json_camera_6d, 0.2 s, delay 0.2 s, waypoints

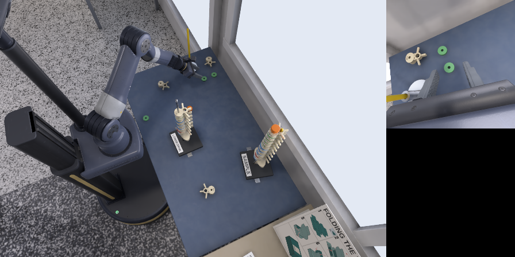R 31 -322 1462, 67 15 73, 27 87 -42, 53. Base. Camera 1287, -3 -42 -91
{"arm": {"position": [0.031, -0.322, 1.462], "rotation": [0.695, -0.477, -0.539, 0.270, 0.867, -0.419], "gripper": 0.053}, "base": [0.000, 0.000, 0.000]}

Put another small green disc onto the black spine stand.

{"arm": {"position": [0.042, -0.326, 1.491], "rotation": [0.680, -0.519, -0.517, 0.335, 0.848, -0.411], "gripper": 0.053}, "base": [0.000, 0.000, 0.001]}
